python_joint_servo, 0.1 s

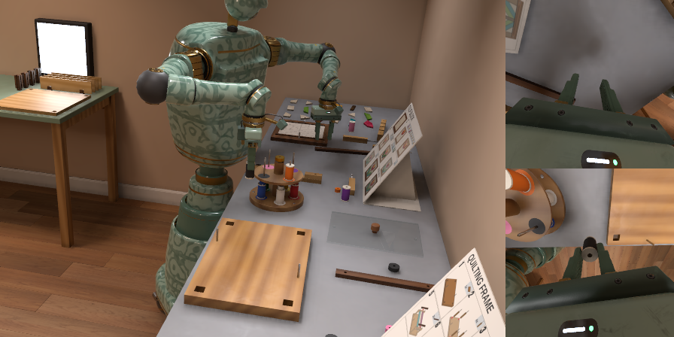R joints 107 71 -106 130 120 -101 55, 366 -299 186, 0 -1 -100, 57 -82 1, 27. L joints 87 73 -100 136 102 -94 47, 324 291 113, 0 0 -100, -72 -70 0, 40. Torso joints 333. Base. Camera 1157 -1558 778, -49 79 -38, 83 55 6
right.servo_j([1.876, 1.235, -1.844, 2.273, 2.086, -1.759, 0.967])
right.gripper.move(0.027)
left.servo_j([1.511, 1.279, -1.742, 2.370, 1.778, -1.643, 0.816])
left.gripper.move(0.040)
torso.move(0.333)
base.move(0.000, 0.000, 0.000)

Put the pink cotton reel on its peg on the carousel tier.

right.servo_j([1.918, 1.110, -1.820, 2.310, 2.166, -1.780, 1.059])
right.gripper.move(0.022)
left.servo_j([1.489, 1.454, -1.721, 2.338, 1.780, -1.599, 0.600])
